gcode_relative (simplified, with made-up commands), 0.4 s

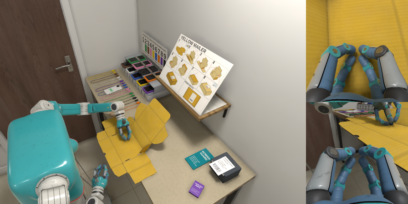R 243 -57 849, 46 89 -1, 63 -33 -70, 13, tips 0 -13 123, 13 0 123, 0 13 124, -13 0 123. L 446 60 870, -5 -71 -70, -75 -43 50, 13, tips 0 13 124, 12 0 123, 0 -13 123, -13 0 123. Base. Camera 196 -764 1900, 36 67 -65, 88 -47 0

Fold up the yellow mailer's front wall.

T1 G91 G1 X15.9 Y67.2 Z-39.8 A1.8 B-1.1 C-4.3 S12.7
T2 G91 G1 X0.0 Y0.0 Z0.0 A0.0 B0.0 C0.0 S35.1
